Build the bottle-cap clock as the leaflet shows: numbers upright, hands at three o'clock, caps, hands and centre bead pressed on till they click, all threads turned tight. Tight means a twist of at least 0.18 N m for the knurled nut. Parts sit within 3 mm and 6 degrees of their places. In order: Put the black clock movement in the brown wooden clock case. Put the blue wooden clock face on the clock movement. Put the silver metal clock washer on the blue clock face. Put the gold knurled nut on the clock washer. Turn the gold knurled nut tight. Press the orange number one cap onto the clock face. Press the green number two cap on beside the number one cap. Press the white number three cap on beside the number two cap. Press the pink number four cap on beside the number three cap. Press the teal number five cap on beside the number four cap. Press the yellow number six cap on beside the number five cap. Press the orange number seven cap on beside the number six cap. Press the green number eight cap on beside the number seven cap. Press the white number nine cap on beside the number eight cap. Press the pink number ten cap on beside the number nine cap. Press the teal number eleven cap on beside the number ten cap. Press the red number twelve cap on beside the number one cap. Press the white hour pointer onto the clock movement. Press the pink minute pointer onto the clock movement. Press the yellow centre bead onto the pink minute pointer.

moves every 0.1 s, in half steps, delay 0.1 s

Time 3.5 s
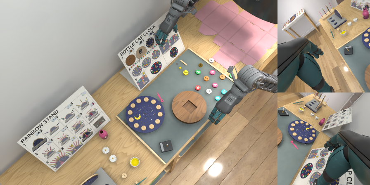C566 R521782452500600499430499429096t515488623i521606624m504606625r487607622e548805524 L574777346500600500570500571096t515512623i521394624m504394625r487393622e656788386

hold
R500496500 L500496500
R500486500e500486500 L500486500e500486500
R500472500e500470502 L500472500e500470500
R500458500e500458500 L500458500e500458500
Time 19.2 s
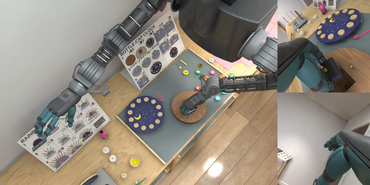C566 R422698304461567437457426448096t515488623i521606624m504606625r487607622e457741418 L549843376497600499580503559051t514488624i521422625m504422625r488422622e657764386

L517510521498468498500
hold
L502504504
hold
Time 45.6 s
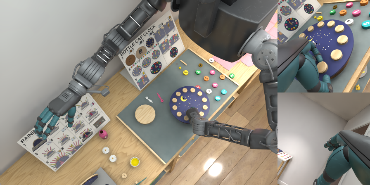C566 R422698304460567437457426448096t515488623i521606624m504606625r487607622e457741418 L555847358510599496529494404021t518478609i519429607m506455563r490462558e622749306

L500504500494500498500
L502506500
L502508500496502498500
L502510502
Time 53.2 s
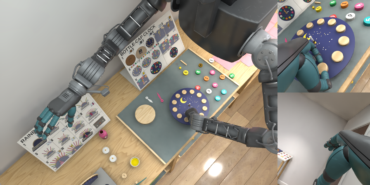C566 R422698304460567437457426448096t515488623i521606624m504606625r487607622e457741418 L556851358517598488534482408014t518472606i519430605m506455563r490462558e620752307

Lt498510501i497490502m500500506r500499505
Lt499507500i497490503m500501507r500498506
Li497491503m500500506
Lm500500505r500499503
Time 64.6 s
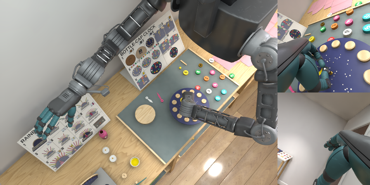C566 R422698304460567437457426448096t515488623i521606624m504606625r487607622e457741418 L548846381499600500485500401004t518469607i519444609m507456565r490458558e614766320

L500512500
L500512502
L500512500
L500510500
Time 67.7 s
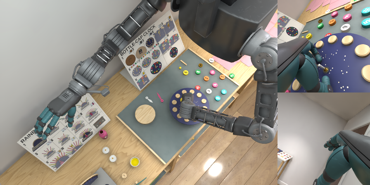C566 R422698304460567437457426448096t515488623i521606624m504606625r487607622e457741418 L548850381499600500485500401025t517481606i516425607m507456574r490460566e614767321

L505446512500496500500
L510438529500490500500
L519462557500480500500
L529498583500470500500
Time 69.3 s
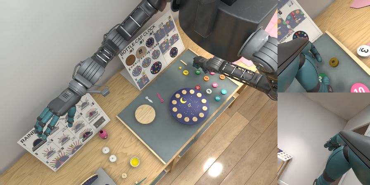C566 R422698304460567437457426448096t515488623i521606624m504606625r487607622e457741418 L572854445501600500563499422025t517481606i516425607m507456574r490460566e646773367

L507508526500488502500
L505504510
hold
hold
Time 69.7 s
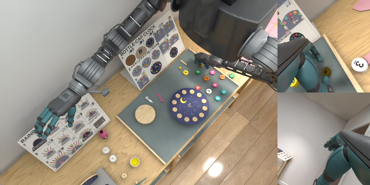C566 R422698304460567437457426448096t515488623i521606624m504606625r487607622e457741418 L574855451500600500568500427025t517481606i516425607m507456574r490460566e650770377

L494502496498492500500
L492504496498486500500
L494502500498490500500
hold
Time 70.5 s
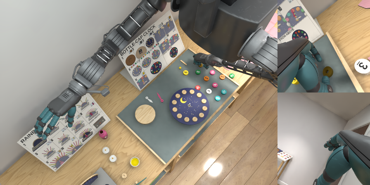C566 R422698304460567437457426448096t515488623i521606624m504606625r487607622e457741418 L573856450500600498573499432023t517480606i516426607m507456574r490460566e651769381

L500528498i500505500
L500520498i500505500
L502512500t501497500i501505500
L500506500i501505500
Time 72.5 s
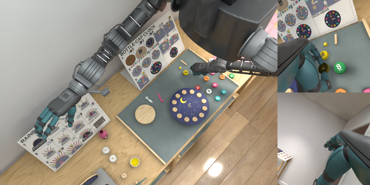C566 R422698304460567437457426448096t515488623i521606624m504606625r487607622e457741418 L565847425501600499596499473010t517471607i519437608m507456564r490458557e662759387

L466480392498440500500
L466480392498440500500
L466480394498440500500
L468480392498440500500
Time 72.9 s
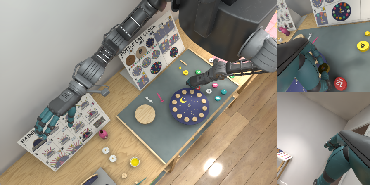C566 R422698304460567437457426448096t515488623i521606624m504606625r487607622e457741418 L558843402501600499599499515010t518471607i519437608m507455563r490458556e662754398

L468484392498440500500e469506548
L468490398498444500500e469524514
L475502421498458500500e473532489
L485514451498472500500e479528483
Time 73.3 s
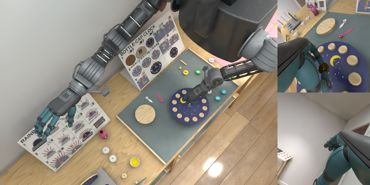C566 R422698304460567437457426448096t515488623i521606624m504606625r487607622e457741418 L552841382501600499586499551010t518471607i519437608m507455563r490458556e656757403

L493514478
L498506494500496500500
hold
hold
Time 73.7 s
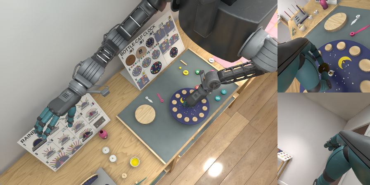C566 R422698304460567437457426448096t515488623i521606624m504606625r487607622e457741418 L551843380501600499583499556010t518471607i519437608m507455563r490458556e655760401

L498500500
L498500498498500498500
L498502496498500496500
L498506496e496508494
L500510498e499508486
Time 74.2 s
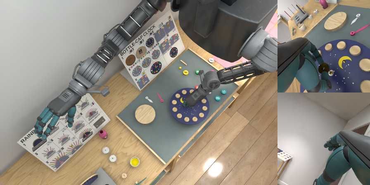C566 R422698304460567437457426448096t515488623i521606624m504606625r487607622e457741418 L551843379503600498583499556010t518471607i519437608m507455563r490458556e654760402

L500512500e501508484
L500512500e499508484
L500512500e499508484
L500512500e499506488
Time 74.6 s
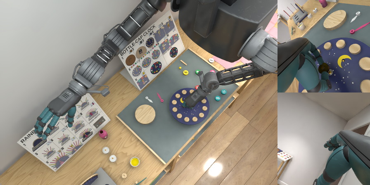C566 R422698304460567437457426448096t515488623i521606624m504606625r487607622e457741418 L551846379503600498583498556010t518471607i519437608m507455563r490458556e654762398

L500512500e498504494
L500512502e496504498
L500512500
L500512500
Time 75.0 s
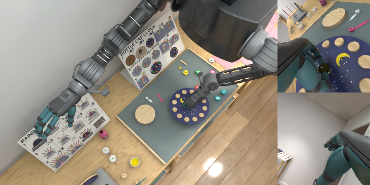C566 R422698304460567437457426448096t515488623i521606624m504606625r487607622e457741418 L551848379503600498583498556010t518471607i519437608m507455563r490458556e653763397

L500510498
L500510500
L500498500
hold
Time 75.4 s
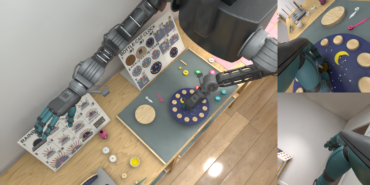C566 R422698304460567437457426448096t515488623i521606624m504606625r487607622e457741418 L551850379503600498583498556010t518471607i519437608m507455563r490458556e652763397

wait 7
L500500498
hold
L500502500
hold
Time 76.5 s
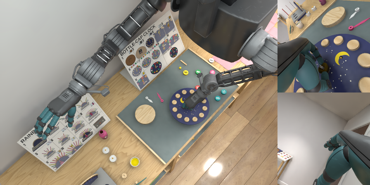C566 R422698304460567437457426448096t515488623i521606624m504606625r487607622e457741418 L551849379503600498583498556010t518471607i519437608m507455563r490458556e653763397

hold
L498500502
L498500500
L498500498
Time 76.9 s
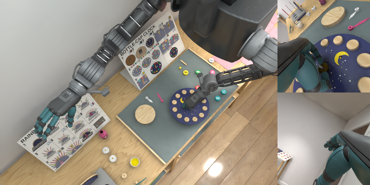C566 R422698304460567437457426448096t515488623i521606624m504606625r487607622e457741418 L551850379503600498583498556010t518471607i519437608m507455563r490458556e652763397

L500500498
L502502500
L502504500
L500506500
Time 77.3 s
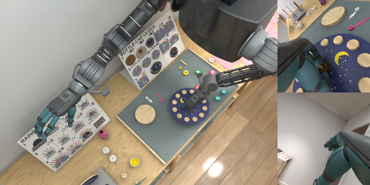C566 R422698304460567437457426448096t515488623i521606624m504606625r487607622e457741418 L551850379503600498583498556010t518471607i519437608m507455563r490458556e652763397

L498506500
L500506500
hold
hold
L500502502500522502500t502490496i501512495
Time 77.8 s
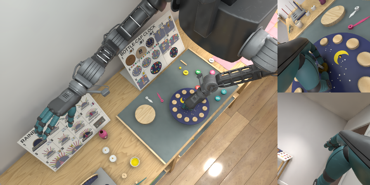C566 R422698304460567437457426448096t515488623i521606624m504606625r487607622e457741418 L551851379503600498583499556010t518471607i519437608m507455563r490458556e652764397

L498502504502546504500t503488494i502514493r499499499
L496500504502576504500
L494500504502596502500t502487494
L496502502502600500500e476504289
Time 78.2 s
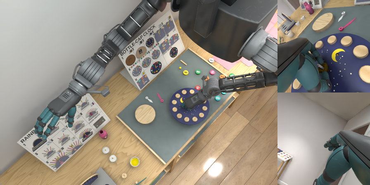C566 R422698304460567437457426448096t515488623i521606624m504606625r487607622e457741418 L550851379501600498596500529010t518471607i518437608m507455563r489457556e656766379

L498502502502596498500e459496334
L498502504502594498500e449494375
L498502504502592500500e438494389
L500502504502592500500
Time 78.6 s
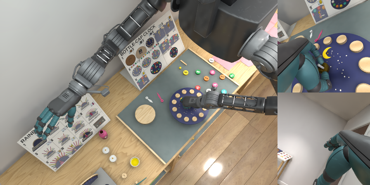C566 R422698304460567437457426448096t515488623i521606624m504606625r487607622e457741418 L548851379500600498588499453010t518471607i519437608m507455563r489457555e645766338

L500502504502596500500e408490401
L500502504500602498500
L500500504500606498500
L500500504502608498500
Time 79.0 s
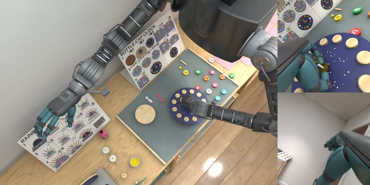C566 R422698304460567437457426448096t515488623i521606624m504606625r487607622e457741418 L548851380499600498537498407010t518471607i519437608m507455563r489457555e625765322

L502500504502608498500
L502500504500608498500
L502500504500608498500
L502500502500608498500
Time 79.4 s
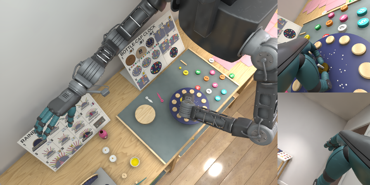C566 R421698304460567437457426448096t515488623i521606624m504606625r487607622e457741418 L548851381498600499461498408010t518471607i519437608m507455563r489457555e603767320

L502500502500606498500
L502500500498606498500
L502500500498606498500
L502498498500606498500
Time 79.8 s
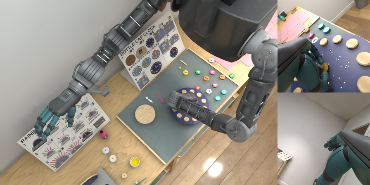C566 R422698304460567437457426448096t515488623i521606624m504606625r487607622e457741418 L548851381499600499408499462010t518471607i519437608m507455563r489457555e584766324

L502498498500606500500
L502500498498600500500
L500498498498580500500
L500498498500554498500
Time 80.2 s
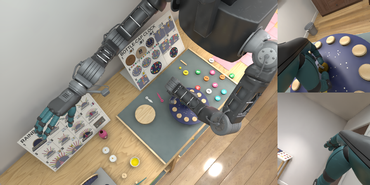C566 R422698304460567437457426448096t515488623i521606624m504606625r487607622e457741418 L549851382499600499406499534010t518471607i519437608m507455563r489457555e571764329

L498498498500528498500
hold
hold
L500500498500496502500t501492496i501510495
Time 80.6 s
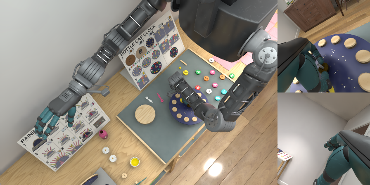C566 R422698304460567437457426448096t515488623i521606624m504606625r487607622e457741418 L549850381500600500414500551010t518471607i519437608m507455563r489457555e569763330

L500500498500494500500t500498499i500503499
L500500498500490500500t500502500i500499500
L500500500500484500500t500504501i500496500
L500500500500468500500t500506501i500494500m500500501r500501501
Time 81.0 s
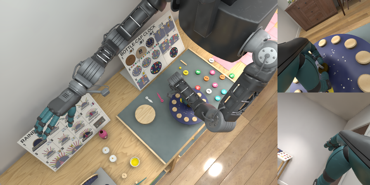C566 R422698304460567437457426448096t515488623i521606624m504606625r487607622e457741418 L549851381499600500412500548011t517472607i518436608m507455563r489457555e569764329

L500500502500452500500t500505499i499494499m500501505r500502505
L500500502500428500500t500501499i499497500m500502507r501503506
L500500500500408502500m500501507r501502507
L500502500500396502500i499501500m500500506r500501505
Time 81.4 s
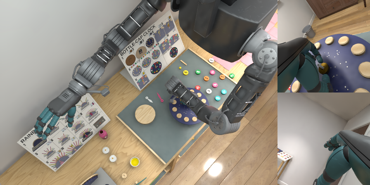C566 R422698304460567437457426448096t515488623i521606624m504606625r487607622e457741418 L549850381500600499400500506019t518477607i517430608m507457569r490459561e579766326

L498502500502396502500r500500504
L498500500502396500500
L498500498502396500500
L500500498500396502500e595496481
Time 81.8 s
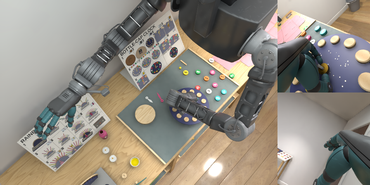C566 R422698304460567437457426448096t515488623i521606624m504606625r487607622e457741418 L549851381500600499418499443018t517476607i517430608m507457574r490460565e591768323

L500500500500396502500
L500500500500396502500
L500502500500394502500
L500502498500394502500
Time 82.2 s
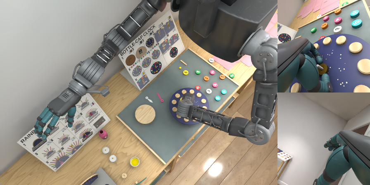C566 R422698304460567437457426448096t515488623i521606624m504606625r487607622e457741418 L548851380500600499479499402018t517476607i517430608m507457574r490460566e611767320

L500500498500396504500
L500500500500396504500
L502500502500396504500
L500498504500402502500
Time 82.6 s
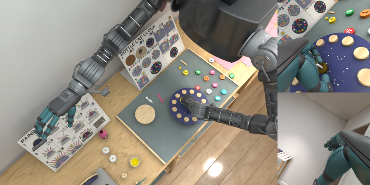C566 R422698304460567437457426448096t515488623i521606624m504606625r487607622e457741418 L548851379501600499561499420018t517476607i517430608m507457574r490460566e637764328

L500498504498410502500
L500500502498410502500e573510628
L504500502498410502500e560506645
L500498502498408502500
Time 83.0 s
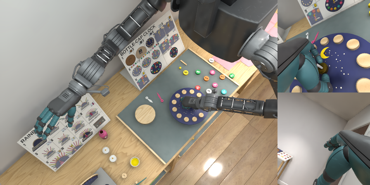C566 R422698304460567437457426448096t515488623i521606624m504606625r487607622e457741418 L549851379501600500595499467018t517476607i517430608m507457574r490460566e649766345

L500500502496404500500e525494723
L506502504496406498500e498482710
L506500502496422498500e479478667
L502498500496444500500e474482612
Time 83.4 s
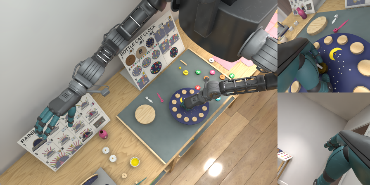C566 R422698304460567437457426448096t515488623i521606624m504606625r487607622e457741418 L551852379501600500592499540018t517476607i517430608m507457574r490460566e654764392

L500498500498470500500
hold
L500500500
hold
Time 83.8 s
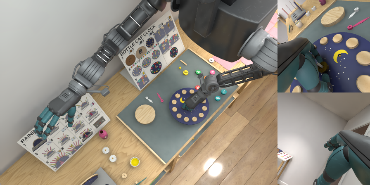C566 R422698304460567437457426448096t515488623i521606624m504606625r487607622e457741418 L551851379501600500583499556018t517476607i517430608m507457574r490460566e653763399

L498500502t500495500i501505500
L496500498498504500500
L496500498498508500500i501505500
L498500500500510500500i500499500
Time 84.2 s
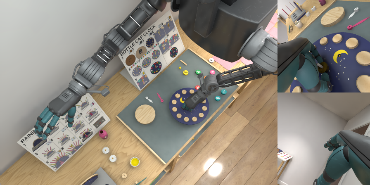C566 R422698304460567437457426448096t515488623i521606624m504606625r487607622e457741418 L551851379501600499584500555012t517472607i518434608m507457574r490460566e653763397

L498500500500518500500t500499498i500503498
L496500498500532500500t500494497i501509496m500500497r500500498
L496500498500552500500t501489495i503514493r500500497
L496498498500576500500i502512494m500500497
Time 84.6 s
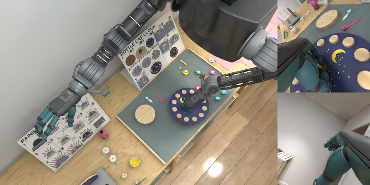C566 R422698304460567437457426448096t515488623i521606624m504606625r487607622e457741418 L550852379501600498592500539010t518471606i518436607m507456572r490460565e655766383

L496498500500592500500t501487495i503514494m500500497r500500497
L498500500502596498500i502514494m500500497r500500497e467500312
L498500500502596498500t500486494m500500497e454494354
L498500504502596500500m500500497r500499497e443494383
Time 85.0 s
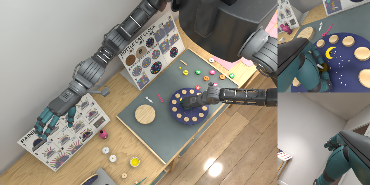C566 R422698304460567437457426448096t515488623i521606624m504606625r487607622e457741418 L549851379501600497597499476010t519471607i518437608m507456568r490460561e650766347

L498500502502594500500e427494386
L498500502502596498500i503514493m500500497r500499497
L498500504502602498500e401496413
L496500504504606498500
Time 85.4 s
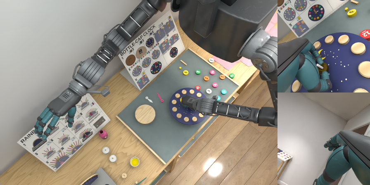C566 R422698304460567437457426448096t515488623i521606624m504606625r487607622e457742418 L548851379499600497567498426009t518471606i518437608m507456565r490459558e638765330

L498498506504606498500t501486494i502514493m500499498r500499499
L498498504502606498500
L498498504502608498500
L498498504500608498500
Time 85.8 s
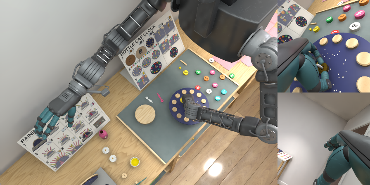C566 R422698304460567437457426448096t515488623i521606624m504606625r487607622e457741418 L548851380499600498489498401009t518470607i519437608m507455563r490457556e612767320

L500498504500606498500
L500498504500606498500
L500498504500606498500
L500498502500606498500e401492518
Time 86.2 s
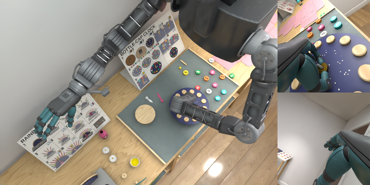C566 R422698304460567437457426448096t515488623i521606624m504606625r487607622e457741418 L548851381499600499423499436009t518470607i518437608m507455562r490457556e591768323

L500498502500606498500
L500498500498606498500
L502498500498606500500
L500498500498592500500e437482522
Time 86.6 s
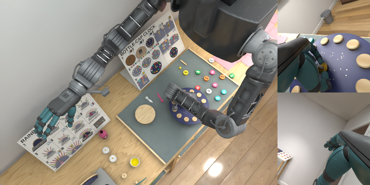C566 R422698304460567437457426448096t515488623i521606624m504606625r487607622e457741418 L549851381499600500400499507009t518470607i518437608m507455562r490457556e575765327

L500498500498570498500
L498498500500544498500
L500498500
L500498500500504500500
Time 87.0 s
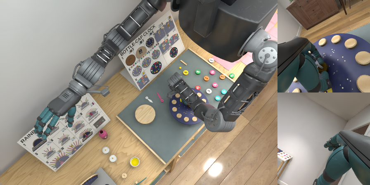C566 R422698304460567437457426448096t515488623i521606624m504606625r487607622e457741418 L549851381499600500413499550009t518470607i518437608m507455562r490457556e568763330

hold
hold
L500498500500498500500t501493497i501507497
L500498498500496500500t500501500i500500501
L500498498500492500500t500503500i500498500
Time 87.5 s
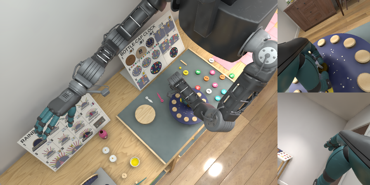C566 R422698304460567437457426448096t515488623i521606624m504606625r487607622e457741418 L549851381499600500413499549010t518471607i518436609m507455562r490457556e568763329

L500498500500488500500t500505500i500496499
L500500500500476500500t499506501i499494499m500501503r500501503
L500500500500460500500t499504500i499495499m500501507r500501505
L500500500500438500500t499501499m500501509r500501505
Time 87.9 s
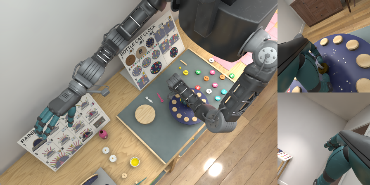C566 R422698304460567437457426448096t515488623i521606624m504606625r487607622e457741418 L549851381499600499406499533019t517477608i518430608m507456566r490458559e571764328

L500500500500416500500t500499499r500501505
L500502500500400500500i500501500m499500504r500501505
L498502500500396500500m499500503
L498500500500396502500
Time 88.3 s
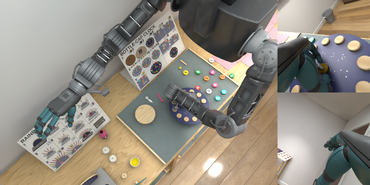C566 R422698304460567437457426448096t515488623i521606624m504606625r487607622e457741418 L549851381500600499403499476018t517476607i517430608m506457573r490460565e580766325

L498500500500396502500
L500500498502396502500
L500502498502396502500e599494482
L500502498500396502500
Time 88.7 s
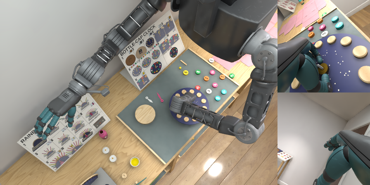C566 R422698304460567437457426448096t515488623i521606624m504606625r487607622e457741418 L548851381500600499446499416017t517476607i517431608m506457574r490460566e598767321

L498500498500396502500
L500500500500396502500
L500500500500396502500
L502500500500394504500
